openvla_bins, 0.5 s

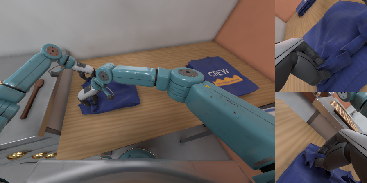R -241 66 483, -13 59 79, -96 11 -25, 2, tips 15 38 125, 20 55 126, 3 55 125. L -282 -67 576, 0 57 82, -97 20 -14, 1, tips 15 -29 123, 21 -43 123, 4 -46 125. Base. Head 0 55. Camera 1277, 0 -57 -82

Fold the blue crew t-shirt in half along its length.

125 128 127 126 127 129 16 125 93 143 129 156 138 128 148 133 124 129 127 128 128 128 22 125 155 139 131 97 140 127 105 134 128 128 128 128 128
